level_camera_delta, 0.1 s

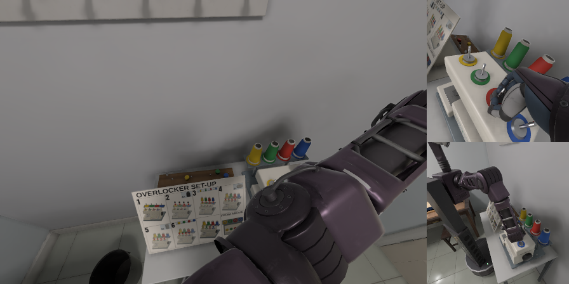R 368 544 299, -24 95 -19, -61 1 80, 5, tips 16 25 91, 16 48 91, 6 37 55, -8 36 49, -18 35 45. Base. Head -45 46. Camera 753, 0 72 69, 100 0 0

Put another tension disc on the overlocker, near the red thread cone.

R499500502500498500509t498492500i499510500m500500501r500500501l500500500 B500500500 E501500
